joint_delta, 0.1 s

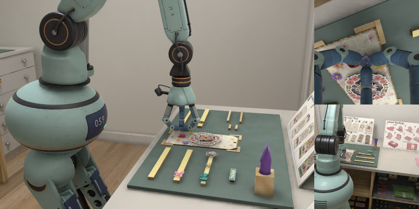R joints -6 34 129 -3 11 -31, 357 38 31, 0 0 -100, 76 65 0, 15, tips 0 -16 132, 13 7 132, -14 7 132. Torso joints 303. Base. Camera 588 -985 446, -28 91 -30, 96 28 -2

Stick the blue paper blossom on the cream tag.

R500508499500493500485t500502499i498498498m502499499 B500500500
